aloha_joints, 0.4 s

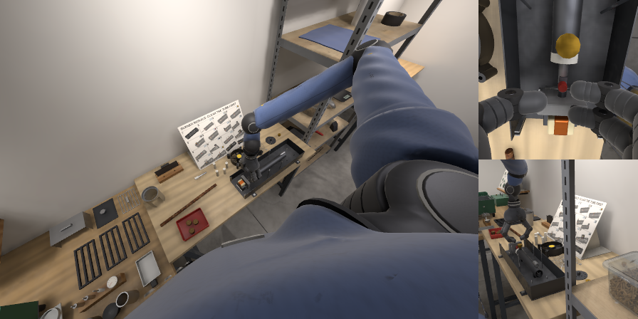R joints 87 50 -123 124 -61 -20 -33, 518 -271 923, -1 1 -100, -97 -22 1, 23, tips 0 -23 158, 15 22 159, -15 22 160. Torso joints 922. Base. Head -24 55. Camera 122 -38 1727, 52 -23 -82, -41 -91 0
[1.513, 0.865, -2.141, 2.170, -1.061, -0.355, -0.576, 0.15, 0.000, -0.023, 0.158, 0.015, 0.022, 0.159, -0.015, 0.022, 0.160, 0.922, 0.000, 0.000, 0.000, -0.417, 0.957]

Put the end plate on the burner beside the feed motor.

[1.534, 0.689, -2.088, 2.092, -1.106, -0.272, -0.454, 0.17, 0.000, -0.024, 0.158, 0.015, 0.024, 0.159, -0.015, 0.024, 0.160, 0.923, 0.000, 0.000, 0.000, -0.418, 0.956]
